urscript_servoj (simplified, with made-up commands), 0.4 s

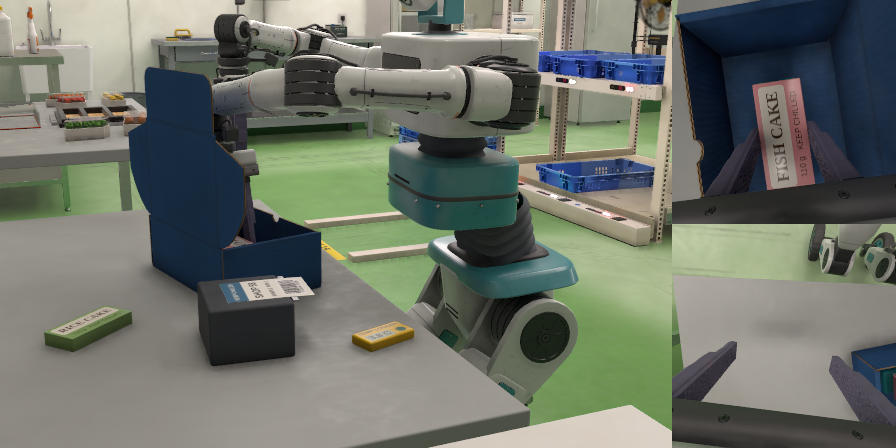R joints 108 69 -95 113 -79 99 -136, 400 -330 170, 0 0 -100, 0 100 0, 128. L joints 95 -1 -103 69 99 -94 0, 460 5 58, -9 23 -97, 94 35 0, 62. Torso joints 297. Base. Camera 648 1412 473, -25 -93 -26, -97 26 0
right: servoj([1.8915, 1.1997, -1.6506, 1.9653, -1.3781, 1.7274, -2.3651])
right: rq_move(0)
left: servoj([1.6537, -0.0216, -1.7914, 1.2088, 1.7293, -1.6414, -0.0075])
left: rq_move(132)
set_torso([0.297])
set_base([0.000, 0.000, 0.0000])

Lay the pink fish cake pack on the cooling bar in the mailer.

left: servoj([1.6264, -0.0204, -1.8091, 1.2150, 1.7039, -1.6096, 0.0013])
left: rq_move(92)
set_base([0.000, 0.000, -0.0001])
